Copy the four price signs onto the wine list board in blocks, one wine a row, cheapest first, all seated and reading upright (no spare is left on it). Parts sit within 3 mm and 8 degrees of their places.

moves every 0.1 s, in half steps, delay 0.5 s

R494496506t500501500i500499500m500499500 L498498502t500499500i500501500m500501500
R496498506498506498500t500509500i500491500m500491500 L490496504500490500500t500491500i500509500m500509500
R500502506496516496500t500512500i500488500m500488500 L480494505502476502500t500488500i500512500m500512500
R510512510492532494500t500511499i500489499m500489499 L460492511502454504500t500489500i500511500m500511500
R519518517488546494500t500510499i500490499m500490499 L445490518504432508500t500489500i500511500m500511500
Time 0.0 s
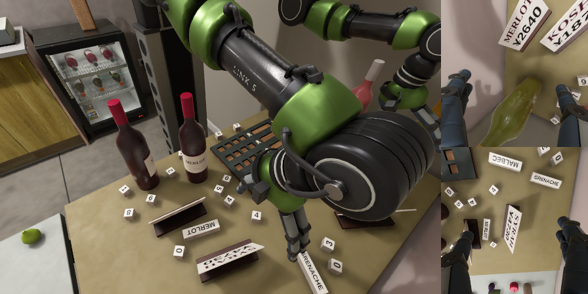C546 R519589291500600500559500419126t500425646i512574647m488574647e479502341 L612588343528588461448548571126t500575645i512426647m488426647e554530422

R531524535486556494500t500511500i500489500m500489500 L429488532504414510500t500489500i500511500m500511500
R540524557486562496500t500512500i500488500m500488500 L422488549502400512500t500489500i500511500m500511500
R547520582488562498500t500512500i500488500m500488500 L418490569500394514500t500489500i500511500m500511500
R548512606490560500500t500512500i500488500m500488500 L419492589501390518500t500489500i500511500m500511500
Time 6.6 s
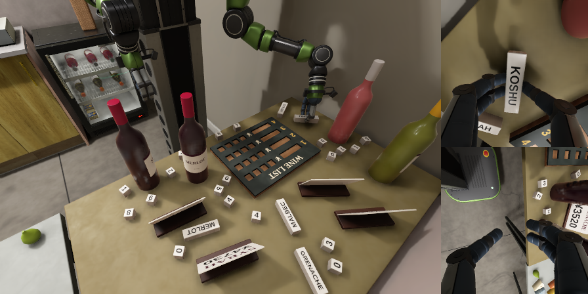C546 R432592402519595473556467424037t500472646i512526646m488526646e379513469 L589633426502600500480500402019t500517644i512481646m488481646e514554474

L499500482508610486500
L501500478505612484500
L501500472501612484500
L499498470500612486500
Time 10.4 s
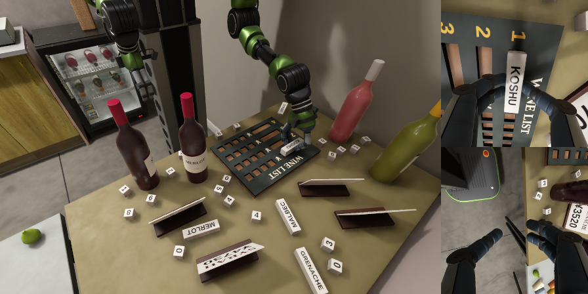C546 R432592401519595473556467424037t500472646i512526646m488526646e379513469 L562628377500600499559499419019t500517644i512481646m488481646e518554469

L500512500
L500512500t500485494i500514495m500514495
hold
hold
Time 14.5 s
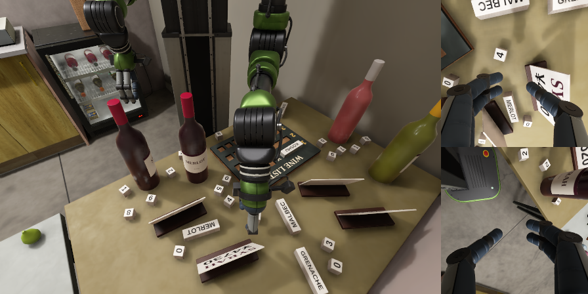C546 R421592399500595468502468405037t500472646i512526646m488526646e416513485 L513617304500600501501501400036t500527645i512474647m488474647e531554407

hold
L514498502500492500500
L530498505500482500500
L556498502500468500500
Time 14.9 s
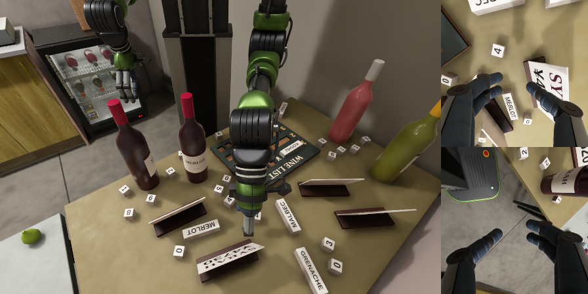C546 R421592400500595467501467405037t500472646i512526646m488526646e418513485 L512616304500600500500500400036t500527645i512474647m488474647e531554405

L576502493498456500500
L597510479498442500500
L613518464500434500500
L622526450500428498500
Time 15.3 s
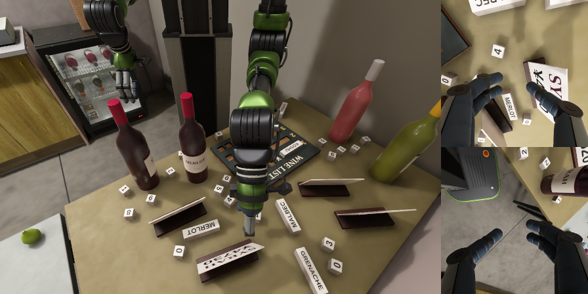C546 R421592399500595467501467405037t500472646i512526646m488526646e418513485 L513616304500600500502500400036t500527645i512474647m488474647e531554405

L626532442500424498500
L624534438500424498500
L618536438500428498500
L606536440500434498500
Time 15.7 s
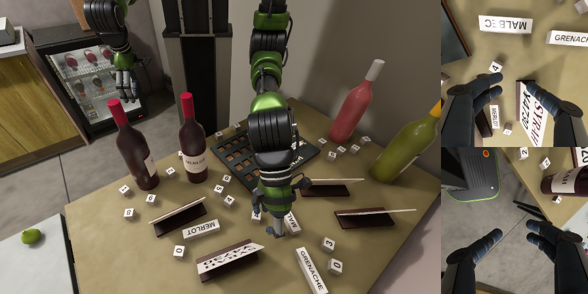C546 R421592400500594467501467406037t500472646i512526646m488526646e418513485 L527617302499600500530500405036t500527645i512474647m488474647e531554405

L592534447500444498500
L569528458500456498500
L547522472500470498500
L524512485500482498500
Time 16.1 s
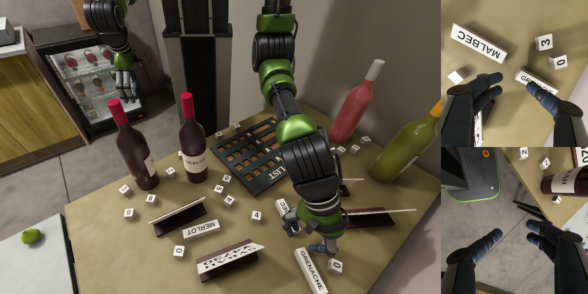C546 R421592399500595467501467405037t500472646i512526646m488526646e418513485 L549623292499600500569500428036t500527645i512474647m488474647e532553392

L510504496
hold
hold
hold
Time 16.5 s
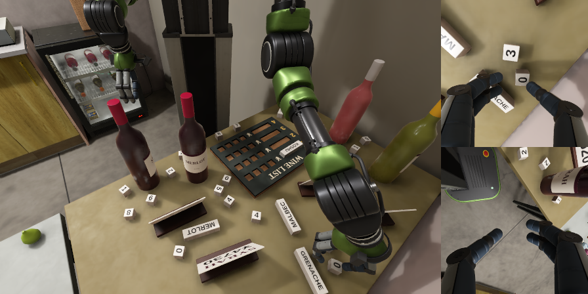C546 R421592399500595467501467405037t500472646i512526646m488526646e418513485 L565629283499600500589500454036t500527645i512474647m488474647e536548374

hold
hold
L500516504
L500530506
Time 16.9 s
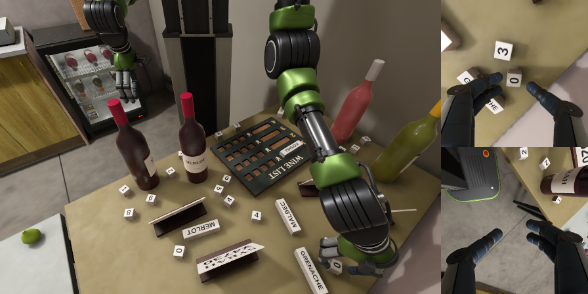C546 R421592399500595467501467405037t500472646i512526646m488526646e418513485 L567630282500600500591500459036t500527645i512474647m488474647e538546369

L500528506500502502500
L500514502
hold
hold
hold
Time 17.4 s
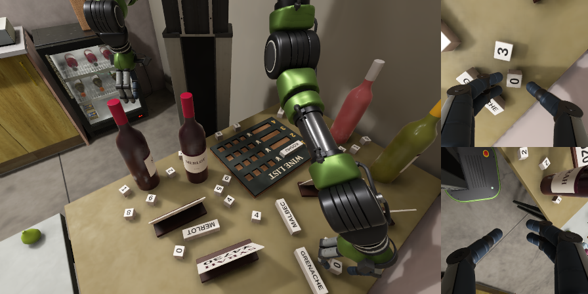C546 R421592399500595467501467405037t500472646i512526646m488526646e418513485 L567632282500600500591500459036t500527645i512474647m488474647e538546369

hold
hold
L498498502
hold
hold
L500498502
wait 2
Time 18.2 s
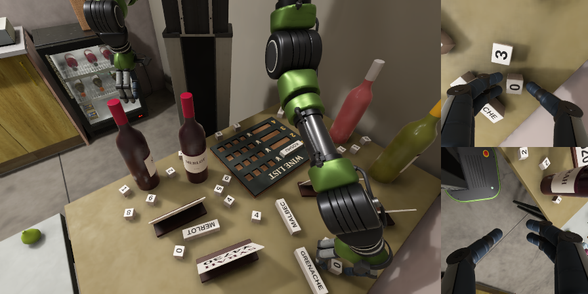C546 R421592399500595467501467405037t500472646i512526646m488526646e418513485 L567634282499600500591501458036t500527645i512474647m488474647e538545368

Lt500492500i500509500m500508500
L500500502t500488500i500512500m500512500
Lt500498500i500502500m500502500
L498498502t500495498i500504498m500504498
L492486504t500492497i500506498m500506498
L482470511500504500500t500489497i500509498m500508498
L465454527500508500500t500491497i500508498
L450446548500512500500
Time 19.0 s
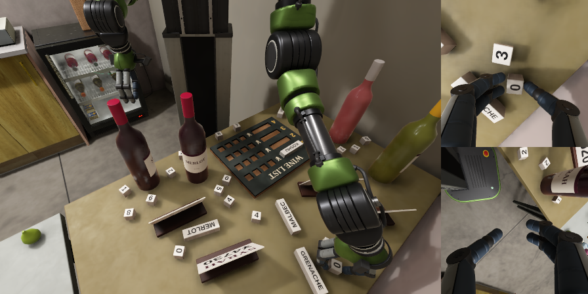C546 R421592399500595467501467405037t500472646i512526646m488526646e418513485 L567634283499600500591501458024t500521646i512480647m488480647e538545368

L430448572500514500500
L417454593500518500500m500508498
L410466611500520500500
L406476623500520500500
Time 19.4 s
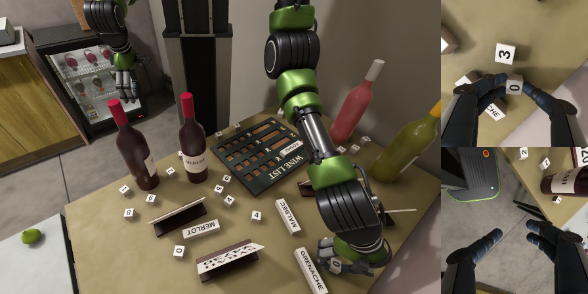C546 R421592399500595467501467405037t500472646i512526646m488526646e418513485 L566632283499600500591501458020t500519645i512481647m488481646e537546370

L406486629500520500500
L406492633500520500500
L408498633500522500500
L411504635502522500500
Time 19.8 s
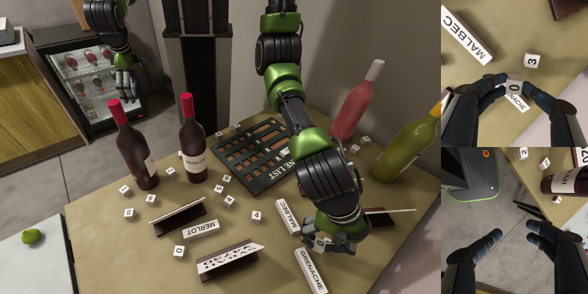C546 R421592399500595467501467405037t500472646i512526646m488526646e418514485 L555624294500600500587500450020t500518645i512482647m488481646e533552387

L413508635502522500500
L413510635502520500500
L412514633500520502500
L414516633502518502500
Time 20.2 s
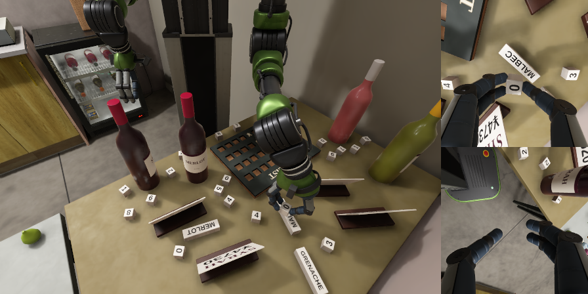C546 R421592399500595467501467405037t500472646i512526646m488526646e418514485 L538620315500600499580499440020t500518645i512482647m488481646e532554412

L420520629502516502500
L426522623504514502500
L434524614504514504500
L439524602502512504500
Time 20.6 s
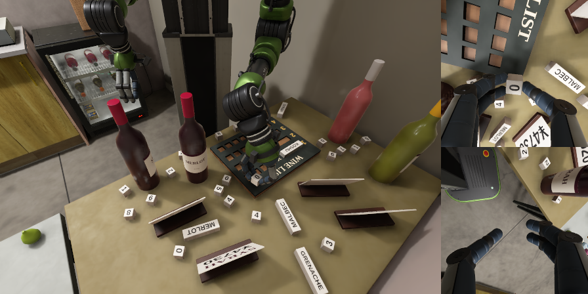C546 R421592400500595467501467405037t500472646i512526646m488526646e418514485 L522621339501600499571498430020t500518645i512482647m488481647e541551430

L453522584502508502500
L464518561502506500500
L479512535
hold
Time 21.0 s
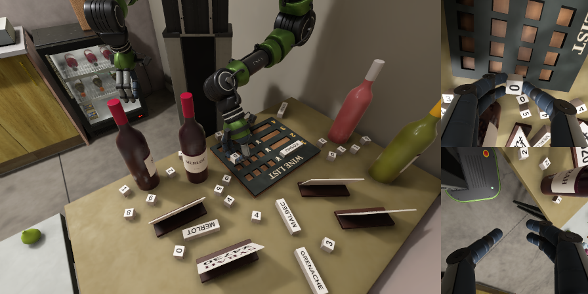C546 R421592400500594467501467406037t500472646i512526646m488526646e418514485 L507623362501600499564498423020t500518645i512482647m488481647e558547431

hold
hold
hold
L500500500
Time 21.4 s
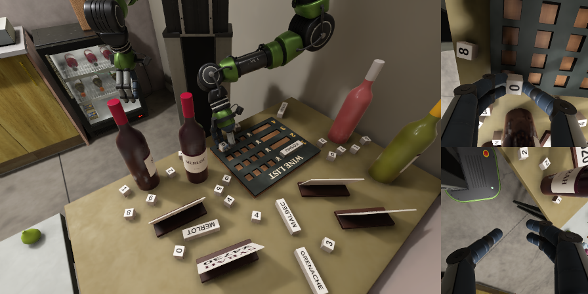C546 R421592400500595467501467405037t500472646i512526646m488526646e418513485 L498627378500600499559499419020t500518645i512482647m488481647e565547420

hold
L500502500
L498504498
L498508498
L498510498
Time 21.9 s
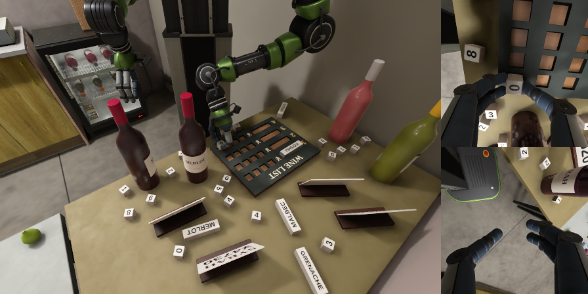C546 R421592400500595467501467405037t500472646i512526646m488526646e418513485 L497628380500600500559500419020t500518645i512482647m488481647e565547419

L500512498t500493498i500508497m500508497
L500512498
L500512500
L500510500
hold
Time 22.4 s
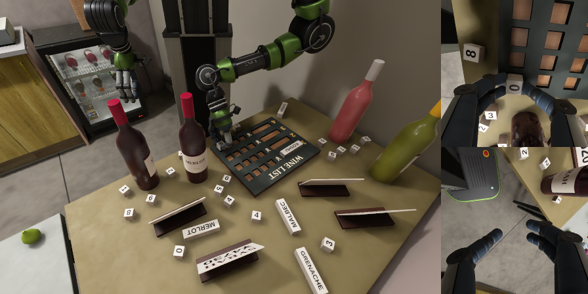C546 R421592400500595467501467405037t500472646i512526646m488526646e418513485 L497629379500600500559500419020t500518645i512482647m488481647e565547419

hold
hold
hold
hold
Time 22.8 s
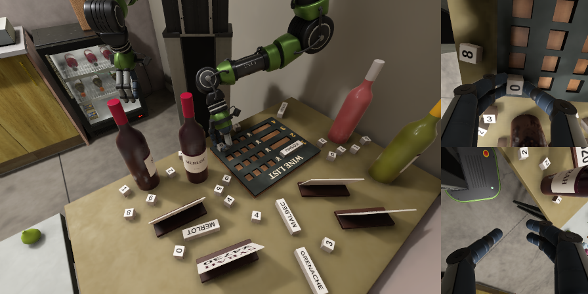C546 R421592400500595467501467405037t500472646i512526646m488526646e418513485 L497631379500600500559500419020t500519645i512482646m488482646e564548418

L500502498
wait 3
L500504498t500496499i500503499m500503499
Lt500499500i500501500m500501500
Lt500502500i500499500m500499500
L500502500t500503500i500497500m500497500
L498490500500498502500t500504500i500496500m500496500
L500476498t500507500i500493500m500493500
L507462484502494502500i500494500
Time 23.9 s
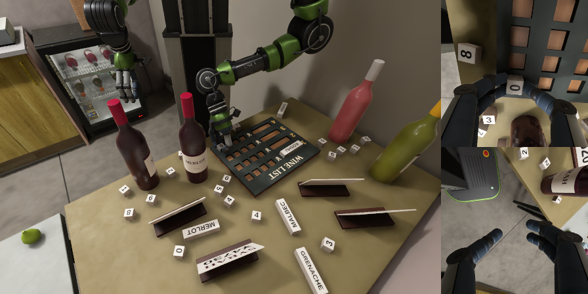C546 R421592400500594467501467406037t500472646i512526646m488526646e418513485 L497631379500600500559500419020t500519645i512482646m488482646e564548418

L519458465502492500500
L536460441502488500500
L551466420500486500500
L567474402500484498500
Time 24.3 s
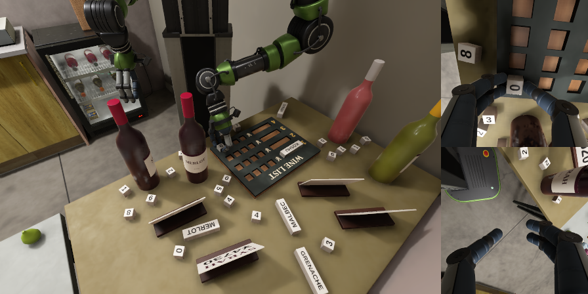C546 R421592400500595467501467405037t500472646i512526646m488526646e418514485 L497631379500600500559500419025t500522645i512479646m488479646e564548418

L576480391498484496500
L586486381496484496500
L592492377496482496500
L600498375496482496500
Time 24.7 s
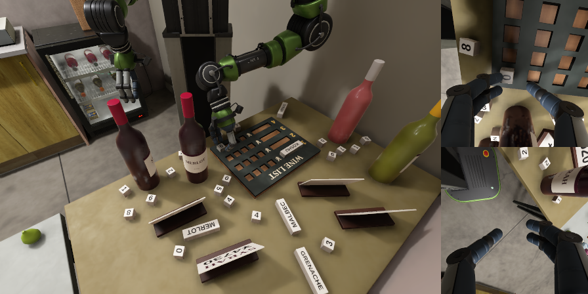C546 R421592400500595467501467405037t500472646i512526646m488526646e418513485 L500624374499600501562502422036t500527645i512474646m488474646e564547424

L602502374496482498500
L606508376498484498500
L608510378498484498500
L608514378498486498500
